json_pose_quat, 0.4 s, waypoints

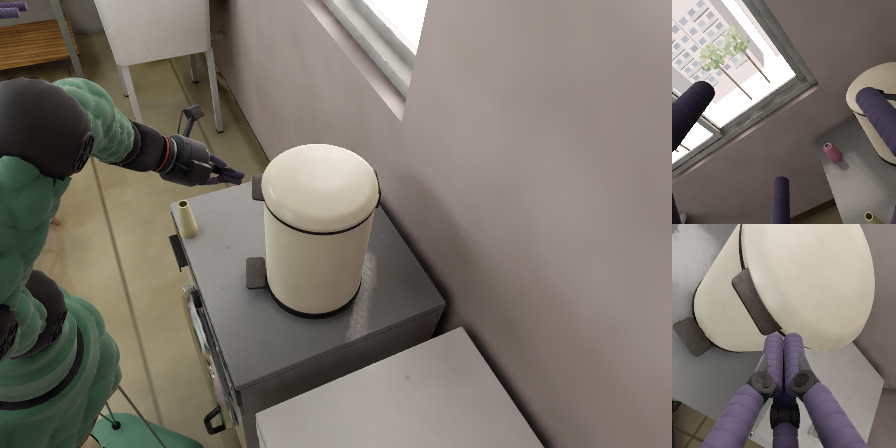R 467 -262 422, 56 -54 -63, 33 -55 76, 2. L 415 47 742, 64 -76 -7, -76 -63 -13, 102. Camera -161 -634 1155, 62 16 -77, 34 -94 8
{"right": {"position": [0.467, -0.262, 0.422], "rotation": [0.379, 0.858, 0.281, 0.202], "gripper": 0.002}, "left": {"position": [0.415, 0.047, 0.742], "rotation": [0.247, 0.643, -0.350, 0.635], "gripper": 0.102}}

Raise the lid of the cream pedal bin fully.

{"right": {"position": [0.484, -0.235, 0.385], "rotation": [0.414, 0.846, 0.301, 0.150], "gripper": 0.000}, "left": {"position": [0.414, 0.047, 0.742], "rotation": [0.248, 0.642, -0.351, 0.635]}}
